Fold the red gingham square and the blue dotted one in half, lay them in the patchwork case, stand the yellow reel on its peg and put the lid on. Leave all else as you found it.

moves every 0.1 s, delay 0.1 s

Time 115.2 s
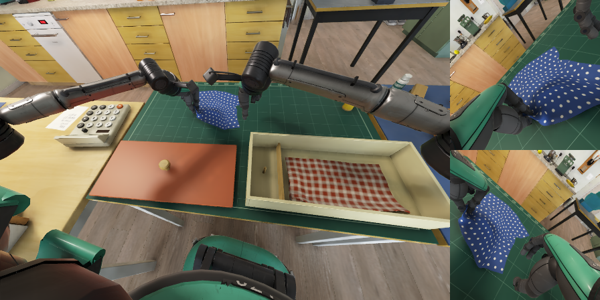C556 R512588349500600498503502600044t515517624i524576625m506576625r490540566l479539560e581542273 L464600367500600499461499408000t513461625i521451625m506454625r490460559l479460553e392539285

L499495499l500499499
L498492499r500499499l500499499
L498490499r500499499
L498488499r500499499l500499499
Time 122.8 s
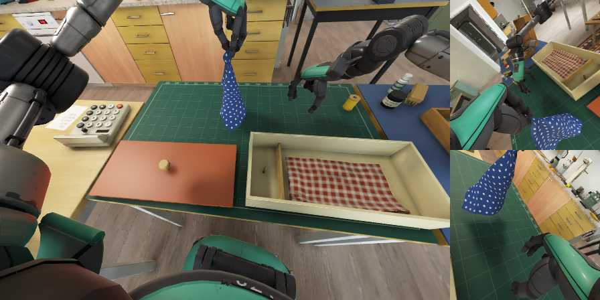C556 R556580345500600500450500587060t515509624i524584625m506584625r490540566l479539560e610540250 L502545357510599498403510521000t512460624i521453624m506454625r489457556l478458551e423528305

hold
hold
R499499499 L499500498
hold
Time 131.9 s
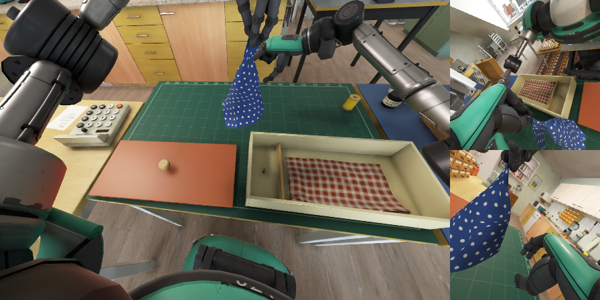C556 R524567365461591513418459540038t515523624i524576625m506576625r490540565l479539559e584547270 L513532337507600493431510572000t512459624i521454624m506453626r489457556l478458551e441522308

R492500477491497500500t500496500e499496501
R491500477491497500500m500501501e499496502
R492499479492497500500
R493501482493497500500
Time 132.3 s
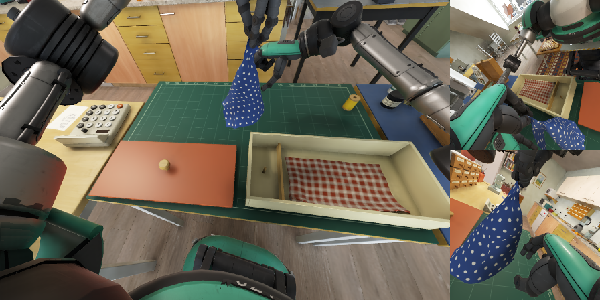C556 R521568356461592500416464541041t515519624i524575625m507576625r490540566l478539560e586547269 L514532337507600493431510572000t512459624i521454624m506453626r489457556l478458551e441522309

R495500487495498500500
R496500491497499500500
R498500494
hold
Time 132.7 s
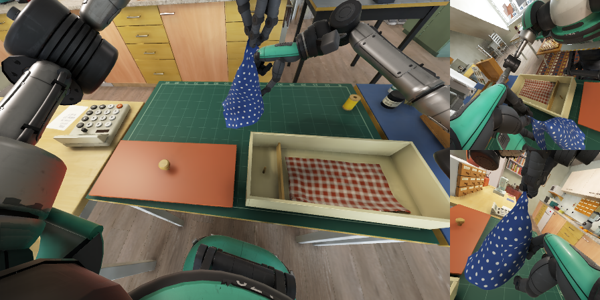C556 R518568351461592492415467542042t515519624i524575625m506575626r490540566l478539560e587547268 L513532337507600493431510572000t512459624i521454624m506453626r489457556l478458551e441522308

hold
hold
R498496495t500504501i500495500m500495500
R497492492
R498493494t500505500i500495500m500494500
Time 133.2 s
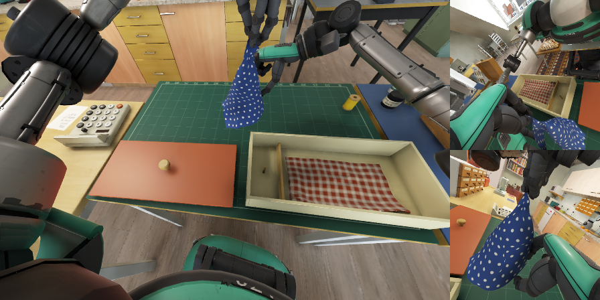C556 R518567350461592492415467542040t515519624i524574625m506574626r490540566l478539560e588547268 L513532337507600493431510572000t512459624i521454624m506453626r489457556l478458551e441522308

R499497497t500505500i500495500m500494500
Rt500505500i500495500m500494500
Rt500504500i500495500m500494500
Rt500505500i500495500m500494500
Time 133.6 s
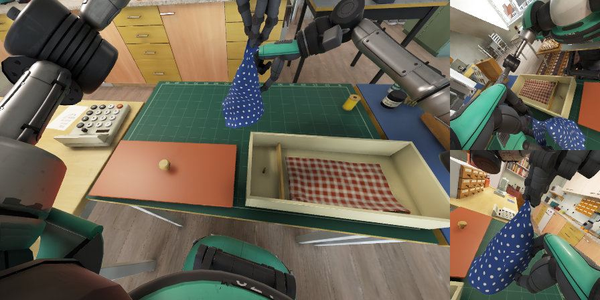C556 R518566349461592492415467542026t515526625i524567625m506566626r490540566l478539560e589547267 L514532337507600493431510572000t512459624i521454624m506453626r489457556l478458551e441522309

Rt500505500i500495500m500494500
Rt500505500i500495500m500494500
Rt500505500i500495500m500494500
Rt499505500i500495500m500494500
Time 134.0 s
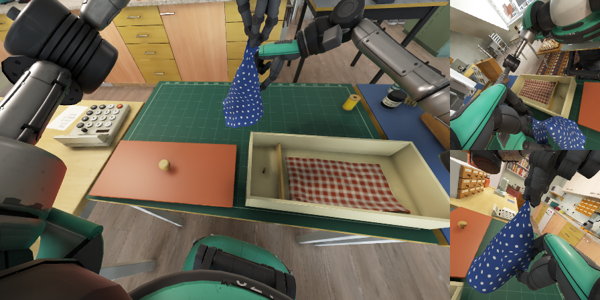C556 R518565349461592492415467542013t516532625i524561625m506558626r490540566l478539560e588547268 L514532337507600493431510572000t512459624i521454624m506453626r489457556l478458551e441522309

Rt499505500i500495500m500494500
Rt500505500i500495500m500494500
Rt500506500i500494500m500494500
Rt500506499i500494499m500496499
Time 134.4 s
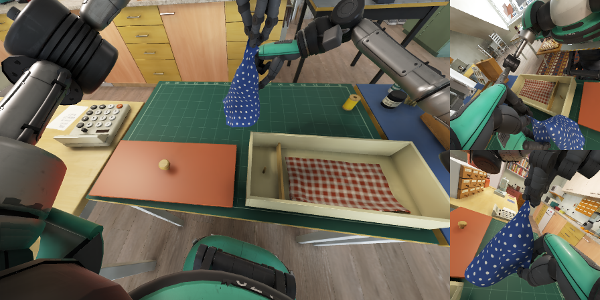C556 R518566349461592492415467541000t515538625i524555626m506551626r490540566l478539560e588547267 L514532337507600493431510572000t512459624i521454624m506453626r489457556l478458551e441522308

Rt500508499i500494498
Rt500506499i500498499
Rt501512495i498495498m499493496r500500499l501500499
Rt502521492i496491497m499488494r500500497l501500497
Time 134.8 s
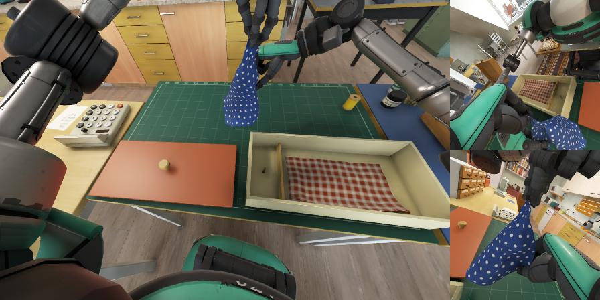C556 R518566349461592492415467541000t515539626i525550625m506550627r490540566l478539560e588547267 L514532337507600493431510572000t512459624i521454624m506453626r489457556l478458551e441522308

Rt502526488i496488495m498486492
Rr500500497l501500497
Rr500500497
Rr500500497l500500498
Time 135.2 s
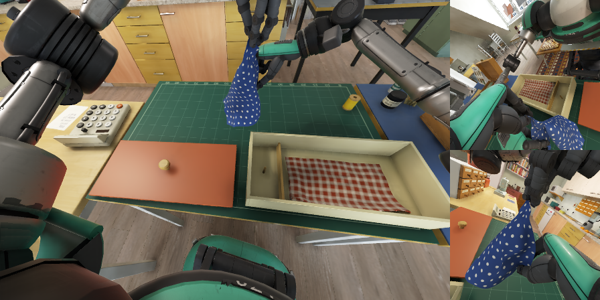C556 R518566349461592492415467542000t516540625i525549625m508549626r490540563l479539557e588547267 L514532337507600493431510572000t512459624i521454624m506453626r489457556l478458551e441522308

Rr500500497l500500498
Rr500500497l500500498
Rl500501498
Rr500501498l500501498
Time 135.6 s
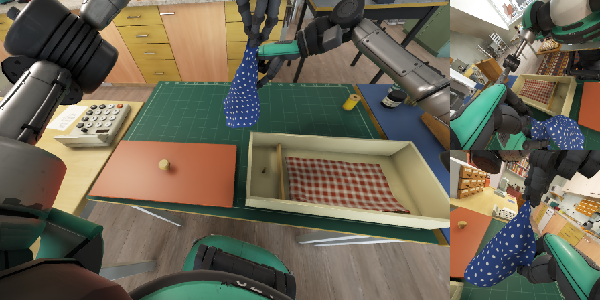C556 R518566349461592492415467542000t516540625i525549625m508549626r490540559l479539554e588547267 L514532337507600493431510572000t512459624i521454624m506453626r489457556l478458551e441522308

hold
Rl500501499
Rr499501499l500501499
hold
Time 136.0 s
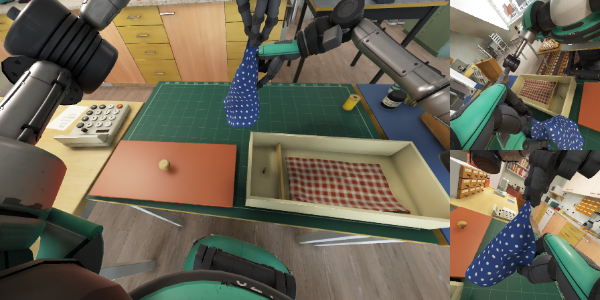C556 R518566349461592492415467542000t516540625i525549625m508549626r491541557l478541552e588547267 L514532337507600493431510572000t512459624i521454624m506453626r489457556l478458551e441522308

Rr499501499
Rr500502499
hold
hold
R503499497500501499500 L500501498500499500500
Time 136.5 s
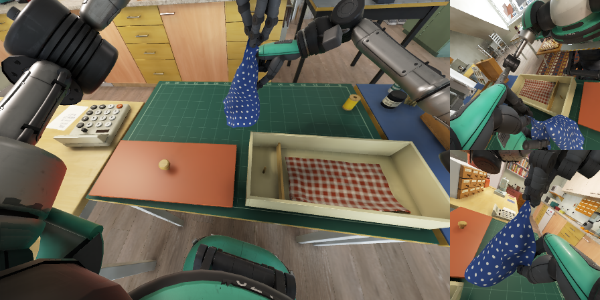C556 R518566349461592492415467542000t516540625i525549625m508549626r490543556l478541551e588547267 L514532337507600493431510572000t512459624i521454624m506453626r489457556l478458551e441522308

R507498497500503499500 L500501499500497500500
R514496496500506499500 L500501501500493500500
R520494496500509498500 L501501503501491500500
R526492494499511497500 L501501504501488500500
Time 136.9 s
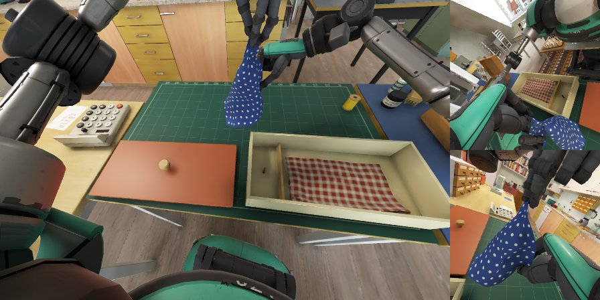C556 R522564348462592494417469547000t516540625i525549625m508549626r490543556l478541551e592547266 L514532338507600493427510567000t512459624i521454624m506453626r489457556l478458551e440522308

R529491494499512497500e519492487 L501501505500487500500
R530491494500512497500e519491486 L501502505500486500500
R530491494500512496500 L502502505501486501500
R528490494499512496500 L502502505501486501500
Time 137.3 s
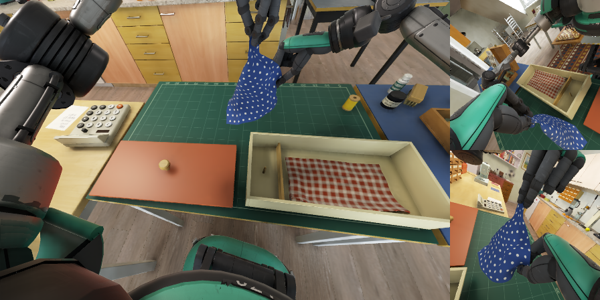C556 R534561347466594500425473561000t516540625i525549625m508548626r490543556l478541551e601544259 L515533341508600495415509552000t512459624i521454624m506453626r489457556l478458551e436523308

R525488495499513497500 L502501505501486500500
R521486495499513497500t501525489 L501501504500486500500
R518484495498513496500 L501501504500487501500
R515482495497513495500 L502500504500487501500
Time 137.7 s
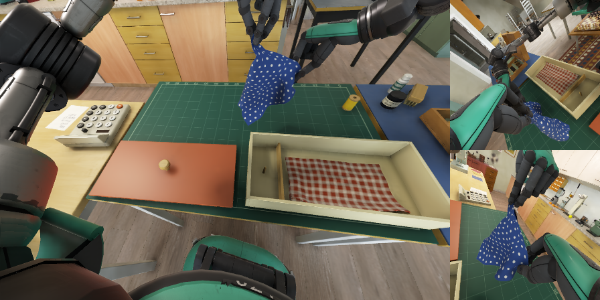C556 R545556345470595504437477574000t517540625i525549625m508548626r490543556l478541551e608540252 L516534343507600497406508534000t512459624i521454624m506453626r489457556l478458551e432523308

R514481496497514495500 L502500504501486500500e498498500
R512480496497514496500 L502500503501486500500e496497499
R512480496497514496500 L502501503501487500500
R512479496497514496500e499481502 L503500504500486501500
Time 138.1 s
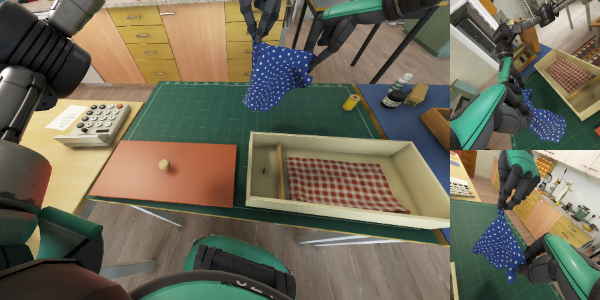C556 R550549344477597505450484585000t517541625i526550625m508548626r490543556l478541551e611534249 L517534346507600499402507517000t512459624i521453624m506453626r489457556l478458551e429522307

R513471496498515496500 L501500504500486501500
R512478495497514496500 L501499502500486501500
R512483496497513496500 L502502503500487501500
R511485498497512496500 L503501504501488500500
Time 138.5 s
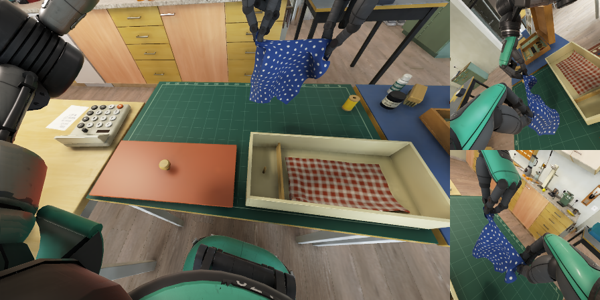C556 R556539343484599505470491595000t517541625i526550625m508547626r490543556l478541551e612527249 L518534348506600500400506496000t512459624i521453624m506453626r489457556l478458551e427521306

R509487498497510497500 L502501503501490500500
R506490497498508497500 L501500501501493500500
R504493497499505498500 L500500500500495500500
hold
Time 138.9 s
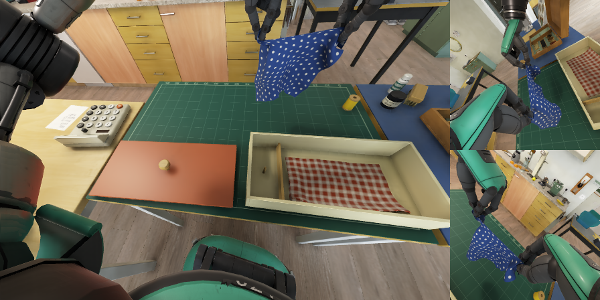C556 R560534342489599503483495598000t517541625i526550625m507547625r490543556l478541551e611522249 L519534350505600501402505483000t512459624i521453624m506453626r489457556l478458551e426520306

R500499499
hold
hold
hold
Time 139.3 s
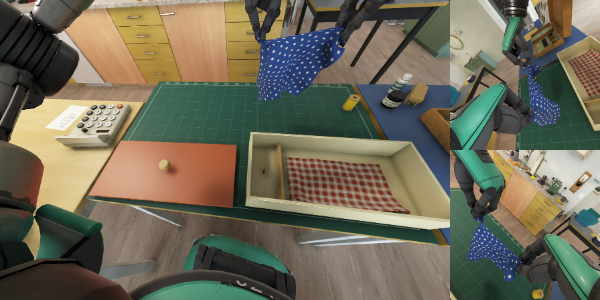C556 R560534342489599503483495599000t518541625i526550625m507547625r490543556l478541551e611521249 L519534350505600501402505481000t512459624i521453624m506453626r489457556l478458551e426520306

hold
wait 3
R502500498 L498500499
R504500498 L496500499
R505500498 L495500499
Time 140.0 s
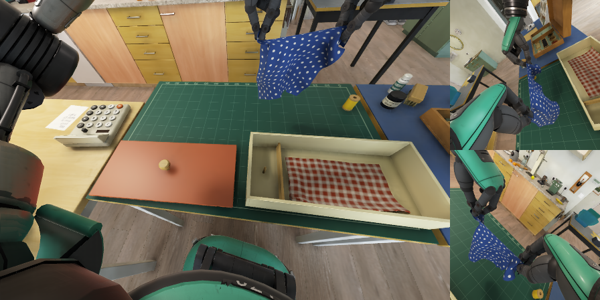C556 R561533342489599503483495598000t518541625i526550625m507547625r490543556l478541551e611521249 L518534350505600501402505482000t512459624i521453624m506453626r489457556l478458551e426520306

R505500497 L495500499
R505500497 L495500499
R504500498 L496500499
R503500498 L497501499
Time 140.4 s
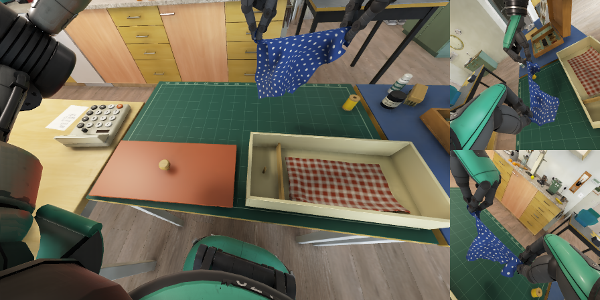C556 R563533342489599503483495598000t518541625i526550625m507547625r490543556l478541551e612522248 L517534350505600501402506482000t512459624i521453625m506453626r489457556l478458551e425521305

hold
hold
hold
hold
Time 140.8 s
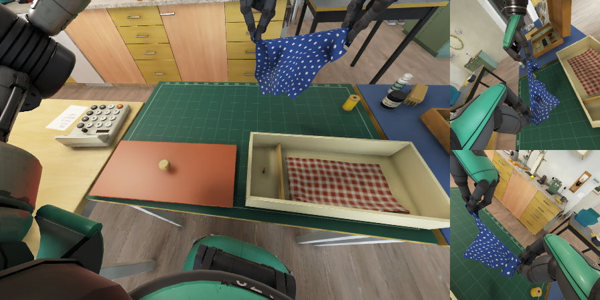C556 R563533342489599503483495598000t518541625i526550625m507547625r490543556l478541551e612522248 L516534350505600501402506482000t512459624i521453625m506453626r489457556l478458551e424521305

hold
hold
hold
hold
